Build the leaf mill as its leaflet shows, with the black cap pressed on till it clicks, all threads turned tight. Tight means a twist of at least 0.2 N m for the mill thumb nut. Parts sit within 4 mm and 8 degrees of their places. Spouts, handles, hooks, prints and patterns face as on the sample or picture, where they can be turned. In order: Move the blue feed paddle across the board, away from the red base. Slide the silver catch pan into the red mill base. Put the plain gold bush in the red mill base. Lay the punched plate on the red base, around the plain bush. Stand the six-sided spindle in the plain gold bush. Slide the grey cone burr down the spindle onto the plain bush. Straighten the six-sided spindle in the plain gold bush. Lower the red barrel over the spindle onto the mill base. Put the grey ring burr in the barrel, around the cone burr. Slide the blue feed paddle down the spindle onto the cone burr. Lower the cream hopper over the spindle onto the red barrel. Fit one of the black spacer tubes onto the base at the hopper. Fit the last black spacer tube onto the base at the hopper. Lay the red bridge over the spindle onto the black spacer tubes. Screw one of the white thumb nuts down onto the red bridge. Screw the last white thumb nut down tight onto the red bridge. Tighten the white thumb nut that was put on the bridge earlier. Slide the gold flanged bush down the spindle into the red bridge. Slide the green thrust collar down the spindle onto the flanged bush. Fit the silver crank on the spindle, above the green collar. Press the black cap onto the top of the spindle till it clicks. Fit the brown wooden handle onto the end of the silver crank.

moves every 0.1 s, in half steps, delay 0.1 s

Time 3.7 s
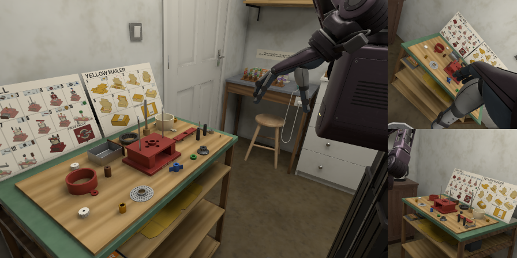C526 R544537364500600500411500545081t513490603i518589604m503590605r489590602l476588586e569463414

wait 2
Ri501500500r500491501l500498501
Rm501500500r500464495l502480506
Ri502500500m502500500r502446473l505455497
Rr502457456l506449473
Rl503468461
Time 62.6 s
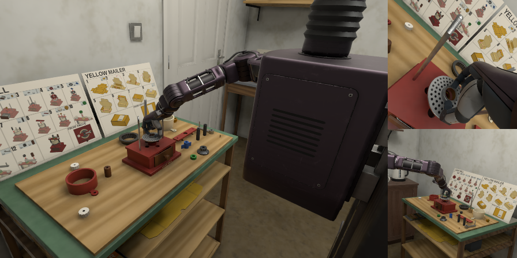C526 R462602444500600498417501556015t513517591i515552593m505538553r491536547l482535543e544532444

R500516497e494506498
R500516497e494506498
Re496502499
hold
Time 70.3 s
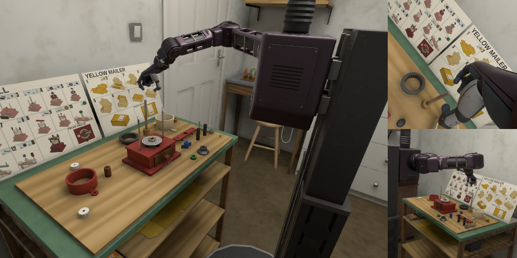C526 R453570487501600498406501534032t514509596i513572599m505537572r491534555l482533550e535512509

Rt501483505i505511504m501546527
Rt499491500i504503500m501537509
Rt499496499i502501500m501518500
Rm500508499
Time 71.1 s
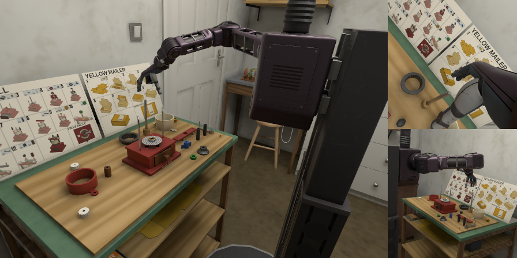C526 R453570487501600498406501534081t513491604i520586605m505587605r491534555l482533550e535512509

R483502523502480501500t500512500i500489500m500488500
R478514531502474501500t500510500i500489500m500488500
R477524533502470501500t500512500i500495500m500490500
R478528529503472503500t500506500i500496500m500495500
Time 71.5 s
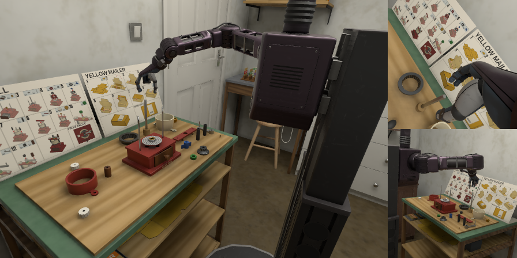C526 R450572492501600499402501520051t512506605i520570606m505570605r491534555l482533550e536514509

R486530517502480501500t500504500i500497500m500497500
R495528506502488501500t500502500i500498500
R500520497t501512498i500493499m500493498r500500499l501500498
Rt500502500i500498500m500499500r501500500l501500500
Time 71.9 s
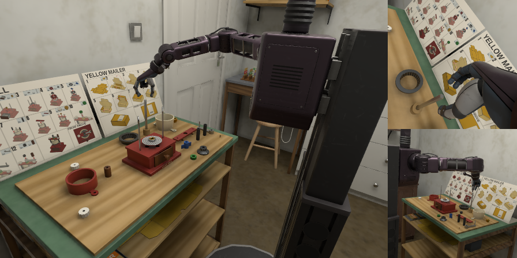C526 R447578496500600500400500507042t512512605i520567605m505566605r491534555l482533550e534518509

Rt500499500i500501500r500500501
Ri500502500m500503501r500500501l500500501
R501498498i500501500
R501504498t500505500i500495500m500495500
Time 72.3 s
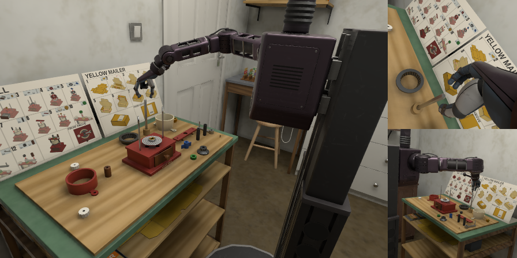C526 R447578496500600500400500507039t512514604i520565605m505565605r492534556l482533550e534519509

R501522496500502500500t500505500m500495500
R500540494500504500500t500505500i500495500m500495500
R498550493t500504500i500495500m500495500e491520495
R500550494500502500500t500504500i500495500m500495500e490518494
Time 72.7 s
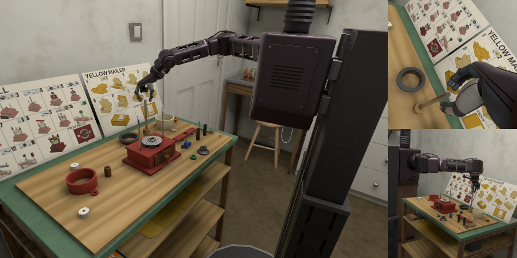C526 R447584495500600500400500508029t513518604i520560605m505560605r492534556l482533550e534521508

R501542496t500504500i500495500m500495500
R503530497t500504500i500495500m500495500
R501514498t500504500i500495500m500495500
R501504498t500504500i500495500m500495500
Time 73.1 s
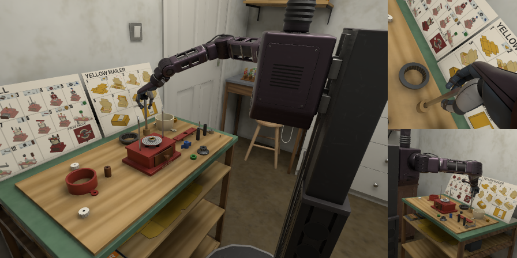C526 R447592495500600500400500509018t513523605i520554605m505554605r492534556l482533550e532525507

Rt500504500i500495500m500495500
Rt500505500i500495500m500495500
Rt500505500i500495500m500495500
Rt500505500i500495500m500495500
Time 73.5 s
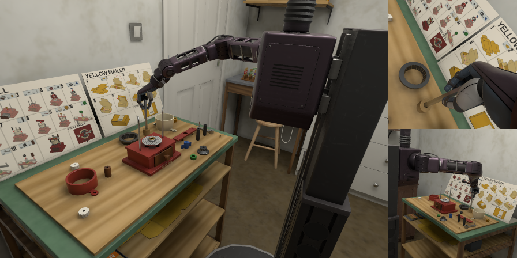C526 R447592495500600500400500509007t513528605i520548605m505548605r492534556l482533550e532525507

Rt499500500i500494500m500495500
Rt500506498i499498499m500498499r500500499l500500499
Rt501512496i498496498m500496497r500500497l500500498
Rt502517494i498496497m499495496
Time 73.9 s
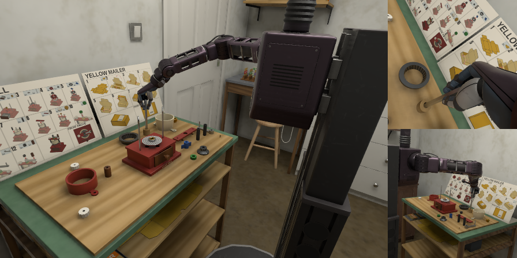C526 R447592495500600500400500509003t513529605i520545606m505545606r492534555l482533550e532525507

Ri499494497l501500498
Ri498492497m499492496r500500498l501500498
Ri498491496r500500498
Rt500509497i498493497m501495498r500500498l500500498
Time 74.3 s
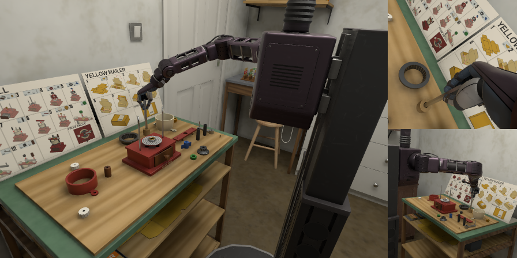C526 R447592495500600500400500509000t513532604i520546606m504544605r492534552l483533547e532525507

R501496496r500500498l500500498
Rt500509497r500500498
Rm500496498r500500498l500500498
R500496497
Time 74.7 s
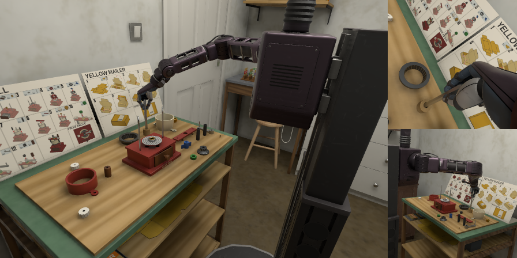C526 R447592495500600500400500509001t514531604i520546605m505544605r492534550l482533545e532525507

hold
Rt499510497r500501499l500501499
R503496497t499511496i498492497
R503478497m500495498
R503452497r499501499l500501499
R506424487
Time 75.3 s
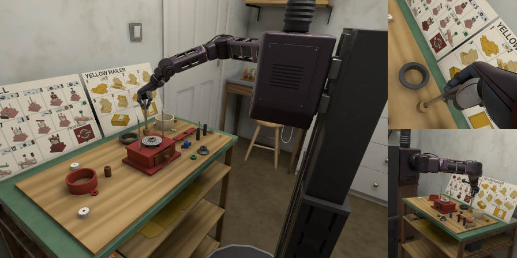C526 R447591495500600500400500509001t514531604i520546605m505544605r492534548l482534543e532524508

R511408472t499512496i498491497m499494497
R520408446t499513495r500501499e515448505
R530418423m499493496e510452501
R536430409500498500500e505456497
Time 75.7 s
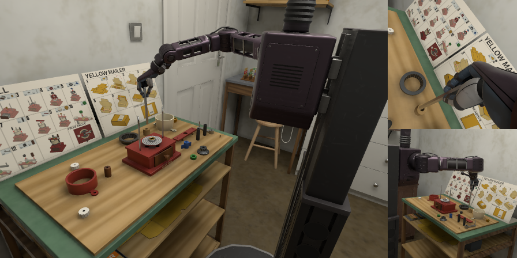C526 R449574490500600500400500509001t513532604i520545606m505544605r491535547l482535543e535516509

R537438408e502460494
R535446414
R530454423498498499500
R525464434
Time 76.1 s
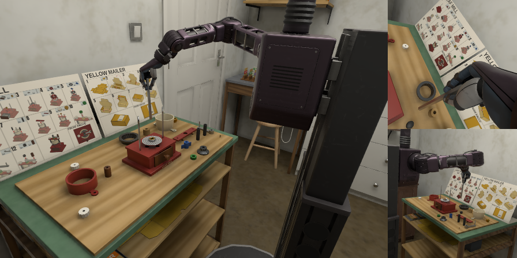C526 R456562473499600500400499508000t513532604i520545606m505544605r491536547l482535543e536508508

R523472443
R520474449
R519478450500498500500
R517488456
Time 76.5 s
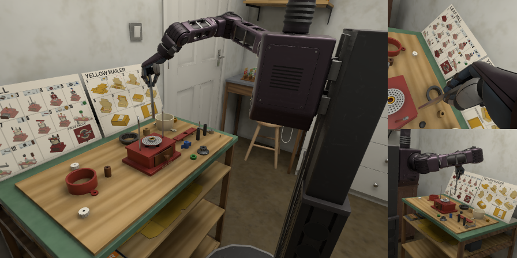C526 R460556462500600499400500508000t513532604i520545606m505544605r491536547l482535543e534504506

R514498462
R509510474
R503518487
R501522496
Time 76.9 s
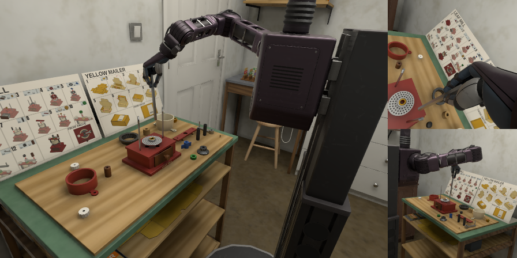C526 R463555455500600499400500507000t513532604i520545606m505544605r491536547l482535543e531503504

R501520498e497506500
R503516497
R501512496
R501508496i497491496
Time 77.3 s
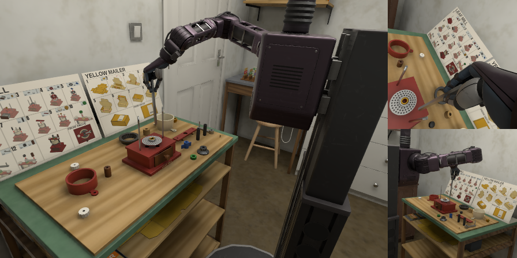C526 R463559454500600499400500507000t513532604i520545606m505544605r491536547l482535543e531504504

hold
hold
R501498498
hold
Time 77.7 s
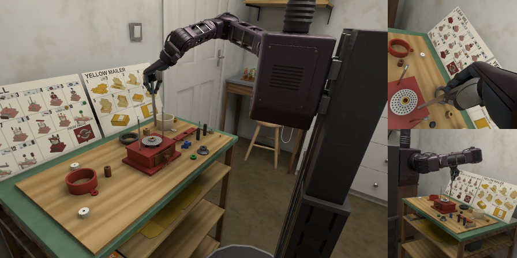C526 R463560454500600499400500507000t513532604i520545605m504544605r491536547l482535543e530505504

hold
Rm500494497r500499502
Ri499494498m500496498r500499503
hold
Rr500499502
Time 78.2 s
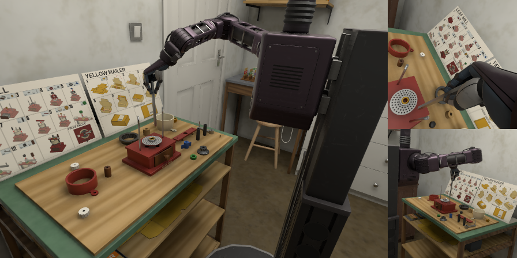C526 R463560454500600499400500507000t513532604i520545605m504544605r492535548l482535543e530505504

Ri498493497
Rr500499501
Rr500499501
hold
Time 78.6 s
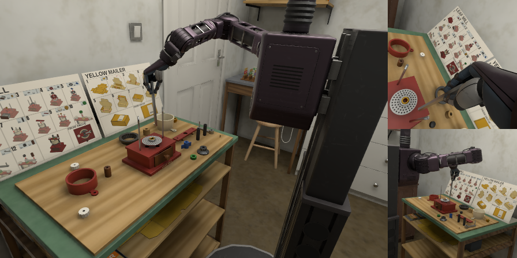C526 R463560454500600499400500507000t512532604i520546606m504545605r492534550l482535543e530505504

hold
hold
hold
R500500497
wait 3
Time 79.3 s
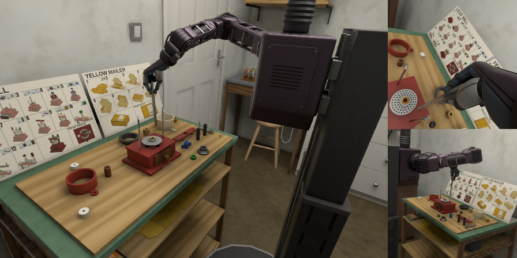C526 R463561454500600499400500507001t513532604i520546606m504545605r492533551l482535543e530505504

R502502486502500501500
R502506473502500504500
R502508464502498504500
R502508464502498504500
R500506466502500504500
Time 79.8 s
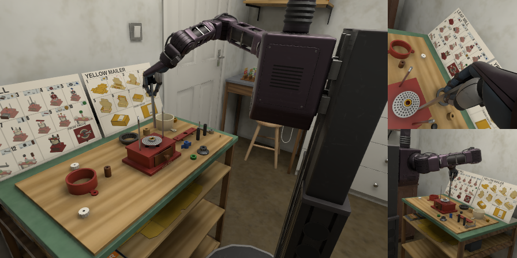C526 R463562451498600500400498506001t512532604i520546606m504545605r492533551l482535543e528506503

R502508467502500504500
R502510467502498504500
R502512473
R500514482500500503500
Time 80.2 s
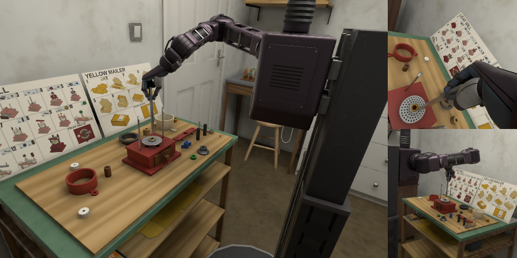C526 R463564445495600501400495506001t512532604i520546606m504545605r492533551l482535543e524507500

R501514490
R502510494
hold
hold
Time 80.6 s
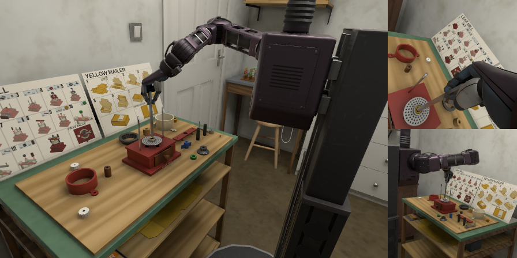C526 R463567442494600501400494506001t512532604i520546606m504545605r492533551l482535543e522509499

hold
R498500496
R497504497
R497508497e498496499
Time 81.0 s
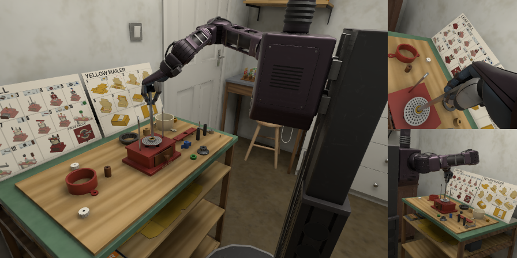C526 R463567442494600501400494506001t512532604i520546606m504545605r492533551l482535543e522509499

R500510497e498498499
R500510497
R501512496
hold
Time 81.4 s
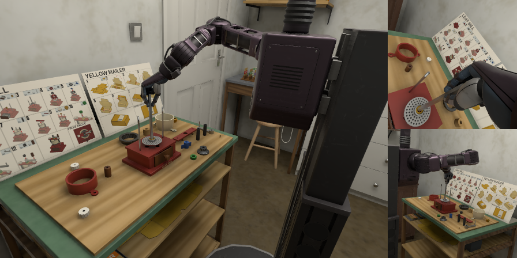C526 R462569442494600501400494506001t512532604i520546606m504545605r492533551l482535543e521510498

hold
R501500498
hold
hold
R503510497
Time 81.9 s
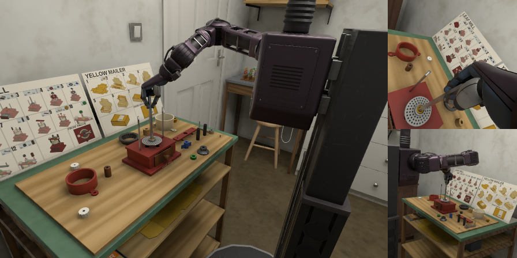C526 R462570442494600501400494506001t512532604i520546606m504545605r492533551l482535543e521510498

R504520498500500503500
R504524498
R503516497
R501508496
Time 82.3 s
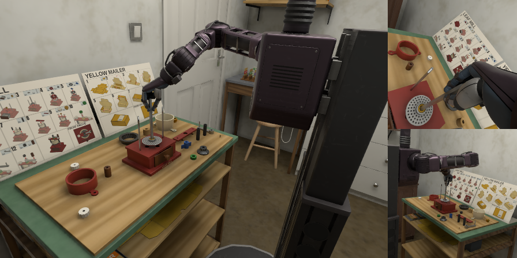C526 R463573443493600501400493506001t512532604i520546606m504545605r492533551l482535543e521513499

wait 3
R501500498t500506498i499496499m500498499r500499501
Rt500501500i500499500m500499500r500500501
Rt500498500i500502500m500502500r500501500
Rt500496500i500504500m500504500r500501499
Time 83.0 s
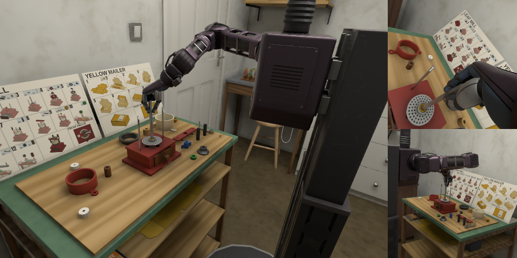C526 R463574443493600501400493506002t512532604i520547606m504545606r492533551l482535543e521514499

Rt500489500i501512499m500513500r500500501l500500501
Rt500486500i500516499m500517499l500498504
Rt500491500i499511499m501512499l500499503
Ri499504500m501504500r500500502l501498503
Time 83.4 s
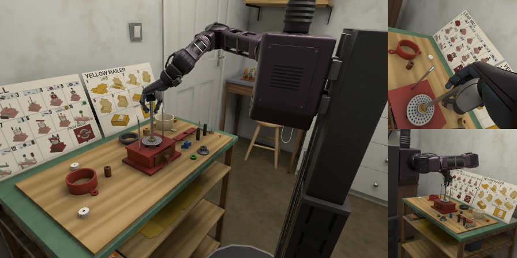C526 R463575443493600501400493506022t513522604i521557605m504557605r492533552l482534544e521514499

Rl501499504
hold
R500490497i500499500r500500501
R500476497r500500501
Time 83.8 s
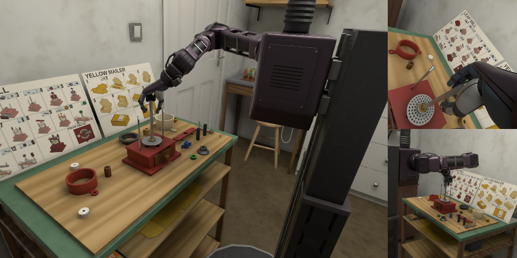C526 R463575443493600501400493506030t513518604i520561605m505561605r492533554l482532549e521514499

R501456496l500500501
R503440497r500501501
R503436497e511456499
R501446498e511462499
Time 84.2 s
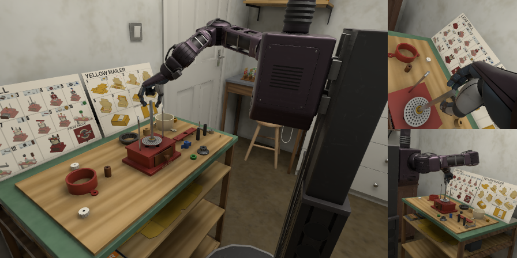C526 R463567443493600501400493506030t512518604i520561605m505561605r492533555l482532550e522510499

R500466497e507474498
R500484497
hold
hold
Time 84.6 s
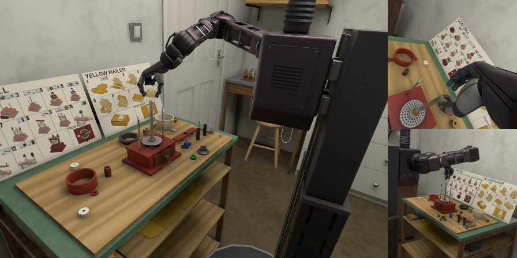C526 R463559443493600501400493506030t513518604i520561605m505561605r492534555l482532550e523504498

R500492497
R500482497
R500480497
R503482497
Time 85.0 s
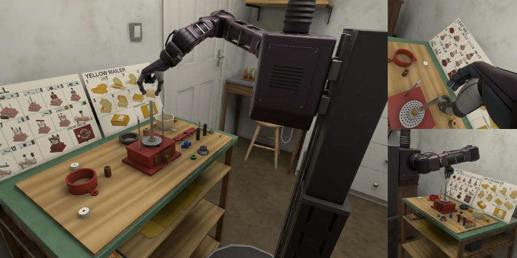C526 R463557443493600501400493506030t512518604i520561605m505561605r492534555l482532550e524503498

hold
hold
R500500497
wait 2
B497503500
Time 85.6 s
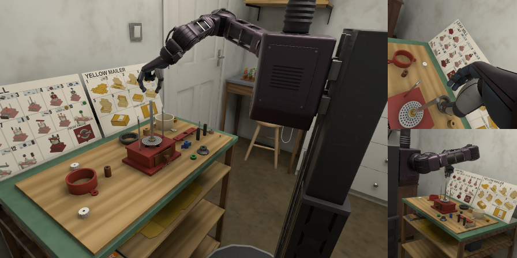C526 R463556443493600501400493506030t512518604i520561605m505561605r492534555l482532550e524502498

B487510500
B474520501
B464528501
B460531501
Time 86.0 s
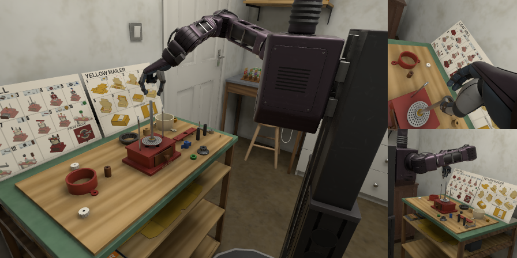C526 R466556435493600501400493506030t512518604i520561605m505561605r492534555l482532550e527502492

B462529501
B471522500
B485512500
hold
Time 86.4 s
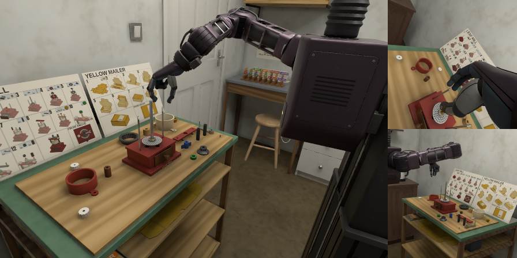C526 R476555417492600502400492505030t512518604i520561605m505561605r492534555l482532550e536502475

hold
R496502505
hold
hold
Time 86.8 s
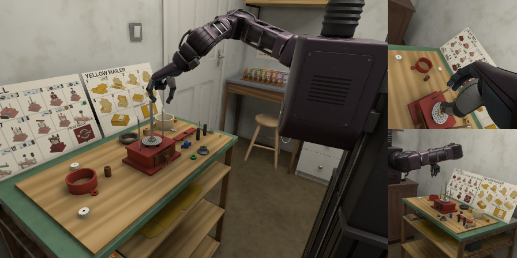C526 R475556419493600501400493505030t512518604i520561605m505561605r492534555l482532550e537502474

hold
hold
hold
hold
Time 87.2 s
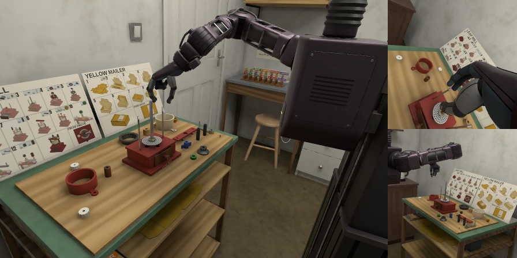C526 R475556418493600501400493505030t512518604i520561605m505561605r492534555l482532550e537502474

hold
R516506512496504505500t500504500i500496500m500495500
R532518530491510508500
R549538550487514512500t500504500i500496500
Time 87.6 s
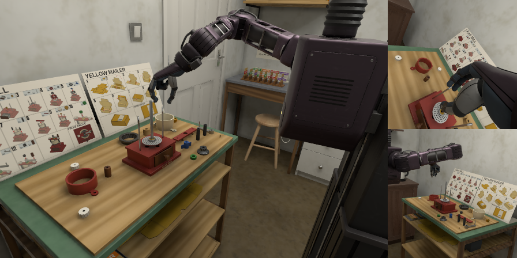C526 R477557419491600500401491507026t513520604i520559605m505559605r492534555l482532550e538502475

R560554562484518515500t500504499m500498499
R566566567482520518500t501513496i499493498m500493497r500500498l500501498
R566572567482520521500t500502500i500498500m500498500r499500500l500501500e609582554
R564572566485520521500t501508498i500495499m500495499r500500499l500500499
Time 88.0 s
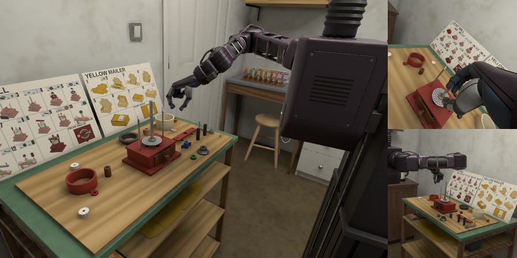C526 R488568432479597490404482521011t513529602i519553604m505553604r492534554l482533549e553515487

R564574566485520521500t499494502i501503501m500504501r500500501l500500501
R564574566486518522500m500503501
R563576565488518524500
R563578562489518525500t500497501
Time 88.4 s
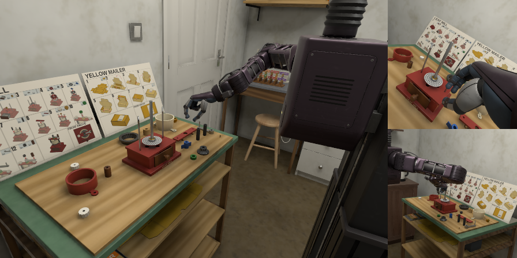C526 R501582445463591483411471536017t512525604i520555605m505555605r492534555l482533550e577530494

R560580562489516525500
R557578557492514522500e566516491
R550574549493512520500
R532560530495508515500
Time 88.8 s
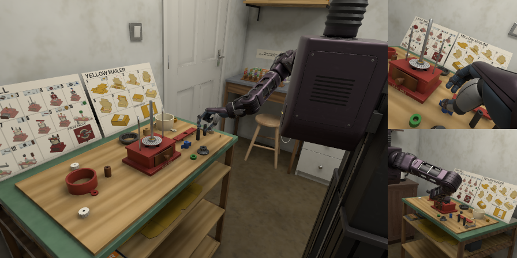C526 R512598458447583482421461548019t512523604i520555605m505555605r492534555l482533550e596536492

R515544513498504509500
R502524501
hold
hold
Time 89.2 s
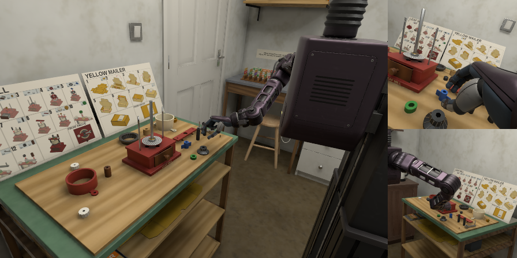C526 R515606461442580482425457551019t512523605i520555605m505555605r492534555l482533550e597540491

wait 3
R497500500
hold
hold
R498498499
